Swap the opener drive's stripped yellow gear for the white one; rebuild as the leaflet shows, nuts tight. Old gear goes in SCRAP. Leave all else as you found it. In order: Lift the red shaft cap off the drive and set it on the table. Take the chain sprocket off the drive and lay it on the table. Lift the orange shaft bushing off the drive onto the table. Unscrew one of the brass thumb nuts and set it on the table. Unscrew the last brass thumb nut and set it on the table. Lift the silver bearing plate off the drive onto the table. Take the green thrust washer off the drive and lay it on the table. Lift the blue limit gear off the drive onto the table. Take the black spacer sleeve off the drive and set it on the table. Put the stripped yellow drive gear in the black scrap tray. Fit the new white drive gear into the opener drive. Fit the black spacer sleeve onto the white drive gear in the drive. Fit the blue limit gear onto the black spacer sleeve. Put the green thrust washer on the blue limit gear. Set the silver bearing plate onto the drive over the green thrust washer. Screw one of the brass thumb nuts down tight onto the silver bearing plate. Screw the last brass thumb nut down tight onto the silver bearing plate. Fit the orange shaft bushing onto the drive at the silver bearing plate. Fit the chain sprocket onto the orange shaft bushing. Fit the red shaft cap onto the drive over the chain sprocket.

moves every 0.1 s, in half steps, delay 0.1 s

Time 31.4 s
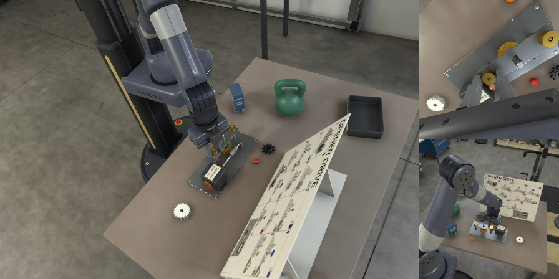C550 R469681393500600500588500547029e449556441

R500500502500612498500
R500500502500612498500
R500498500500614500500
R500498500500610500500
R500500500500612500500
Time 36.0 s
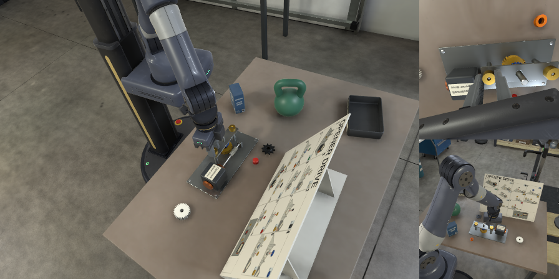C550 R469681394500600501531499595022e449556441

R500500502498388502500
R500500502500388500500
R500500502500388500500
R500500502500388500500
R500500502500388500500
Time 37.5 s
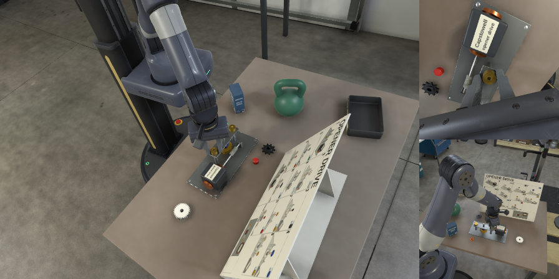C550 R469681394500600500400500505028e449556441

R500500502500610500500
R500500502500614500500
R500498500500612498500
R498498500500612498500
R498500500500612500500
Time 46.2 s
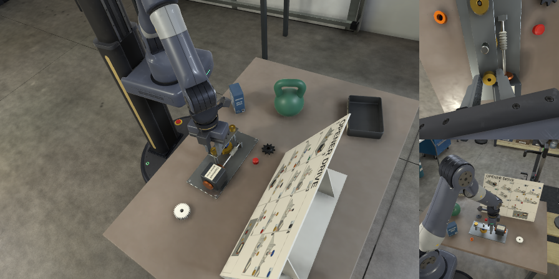C550 R469681394500600500585500447028e449556441

R500500500498610500500
R500500500498610498500
R500500502500614498500
R498498502500612500500
R500498502500612500500
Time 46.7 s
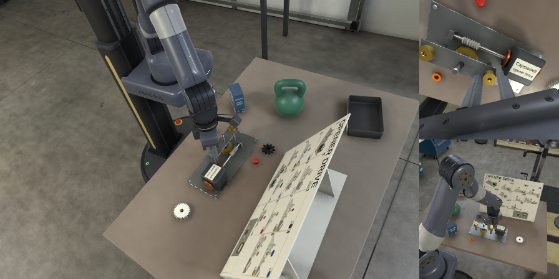C550 R469681394500600500497500400028e449556441

R500500500500614500500
R500500500500604500500
R500500500500564500500
R500498502500522500500
R498498502500504500500
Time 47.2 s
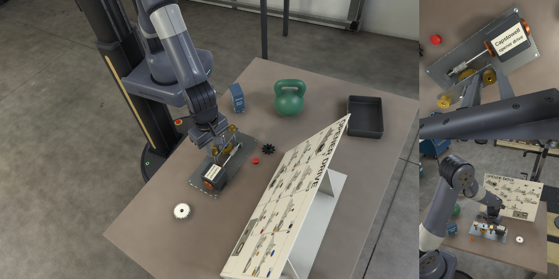C550 R469681394500600500420500440028e449556441

R498498500498500500472
R500500500
hold
hold
R500500502500492500500
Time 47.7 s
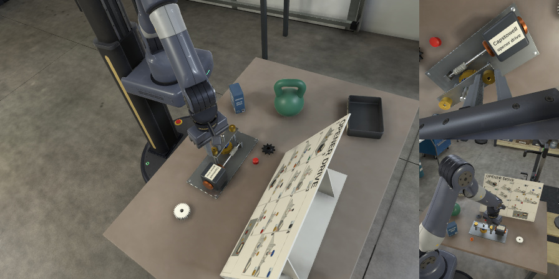C550 R469681394500600500419500442022e449556441

R500500502500454500500
R500500502500412500500
R500500502500392500500
R502500502500390500500
R502500502500388502500
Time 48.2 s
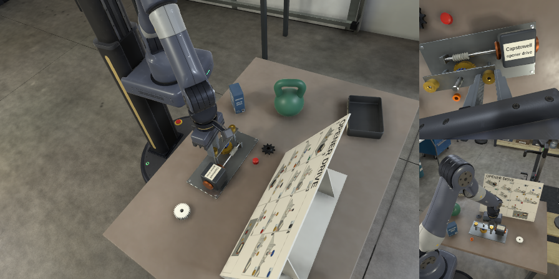C550 R469681394500600500460500408022e449556441

R502500502500386502500
R502500502500386502500
R502500502500386500500
R502500504500386500500
R502500504500386500500
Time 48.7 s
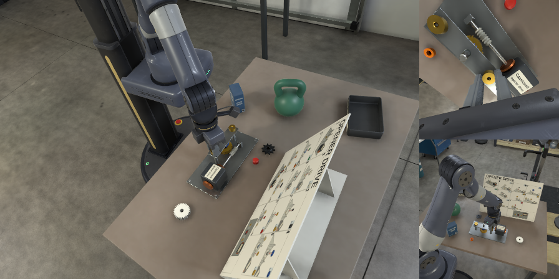C550 R469681393500600500558500419022e449556441

R502498504500386502500
R500496504500386502500
R500494504502386502500
R500492504502394502500
R500492504500432502500
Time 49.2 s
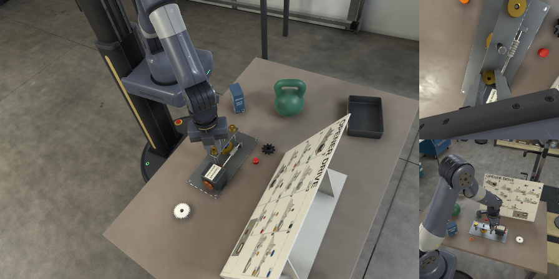C550 R469681393500600500600500510022e449556441

hold
hold
hold
R500494504502452502500
R500496504500406502500
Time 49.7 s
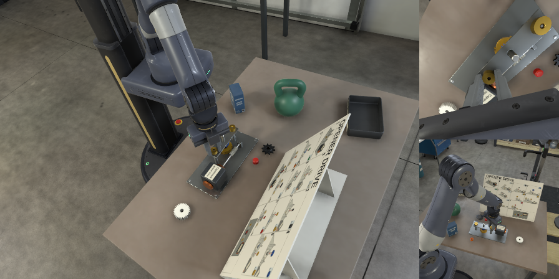C550 R469681393500600500592500538022e449556441

R500498504500388502500
R500500504500388502500
R498500504500388502500
R498500504500386502500
R498500504500388502500
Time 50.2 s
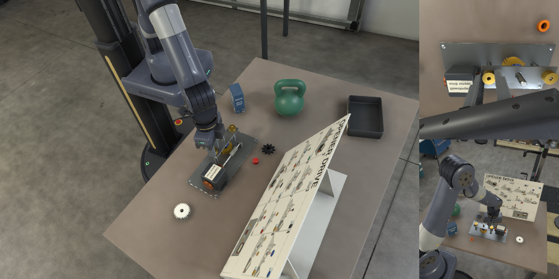C550 R469681393501600500521500598022e449556441

R498500502498386502500
R498500502498386502500
R498500502498386502500
R498498502498388502500
R498496502498388502500
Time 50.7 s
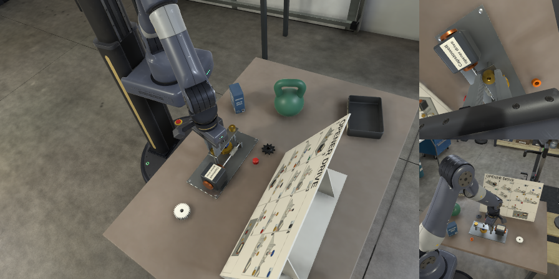C550 R469681394500600501426500568022e449556441

R500494502500390500500
R500494502500396500500
R500492500500436500500
R500492500500476500500
hold
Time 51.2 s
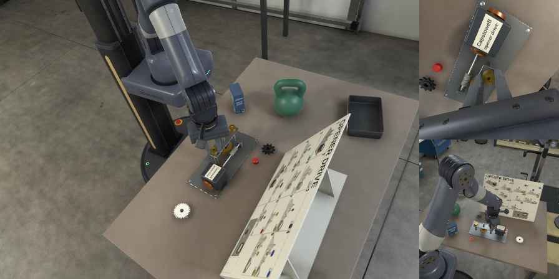C550 R469681394500600501401500484022e449556441

hold
R500492500500500500510
R500492500500500500506
hold
hold
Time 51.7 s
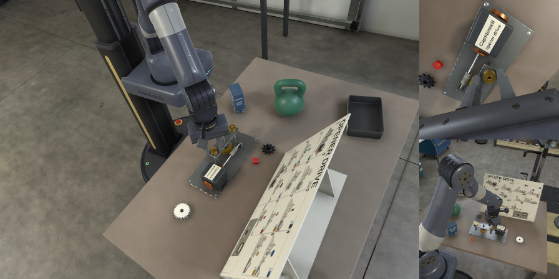C550 R469680394500600500402500482028e449555442

R500502502500508500500
R500502502500546500500
R498500502500588500500
R498500502500610500500
R500500500500610500500
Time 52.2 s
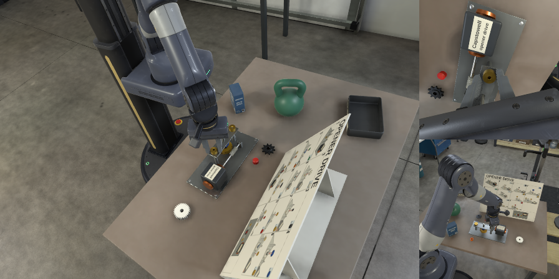C550 R469680394500600500401500516028e449555442

R500500500500612500500
R500498500500614500500
R498500502500614500500
R500500502498612500500
R500500502500612500500
